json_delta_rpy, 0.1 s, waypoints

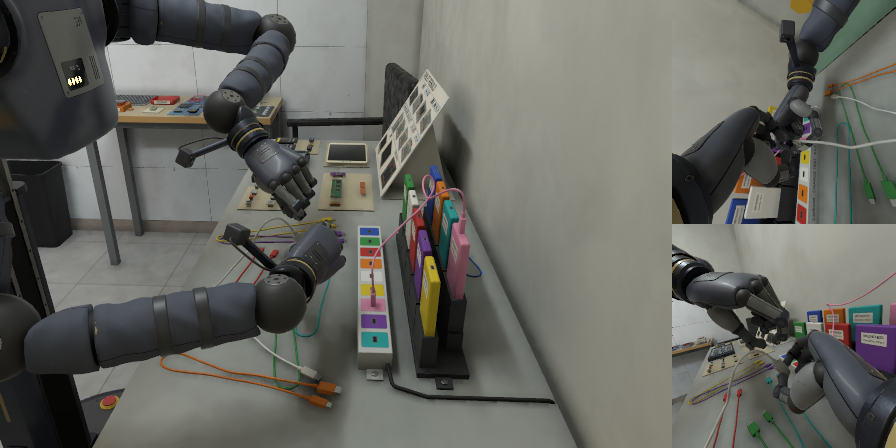R 454 -27 858, -29 83 -48, 71 52 47, 4, tips 18 33 106, 18 60 108, 6 45 63, -10 43 56, -22 42 51. L 450 -24 905, 48 1 -88, -45 86 -24, 7, tips 18 -31 107, 18 -63 108, 7 -43 74, -10 -40 66, -21 -39 60. Base. Camera 536 -781 1265, -3 90 -44, 100 4 1

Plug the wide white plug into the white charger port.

{"right": {"position": {"x": -0.1, "y": 0.0, "z": 0.0}, "rotation": {"roll": -0.1, "pitch": -0.4, "yaw": 0.1}, "grip": 0.00, "thumb": {"thumb_x": 0.1, "thumb_y": 8.1, "thumb_z": -4.0}, "index": {"index_x": 1.2, "index_y": -8.0, "index_z": -4.1}, "middle": {"middle_x": 0.0, "middle_y": 0.1, "middle_z": 0.0}, "ring": {"ring_x": -0.1, "ring_y": 0.2, "ring_z": -0.2}, "little": {"little_x": 0.4, "little_y": -0.2, "little_z": 0.4}}, "left": {"position": {"x": 1.2, "y": -7.6, "z": -19.6}, "rotation": {"roll": 1.4, "pitch": 3.1, "yaw": 0.8}, "thumb": {"thumb_x": 0.0, "thumb_y": 2.0, "thumb_z": -1.0}, "index": {"index_x": 0.6, "index_y": 1.4, "index_z": -0.1}, "middle": {"middle_x": 0.0, "middle_y": 0.0, "middle_z": 0.1}, "ring": {"ring_x": -0.1, "ring_y": 0.0, "ring_z": -0.1}, "little": {"little_x": -0.1, "little_y": 0.0, "little_z": -0.2}}, "base": {"forward": 0.1, "left": 0.0, "turn_left": 0.0}}
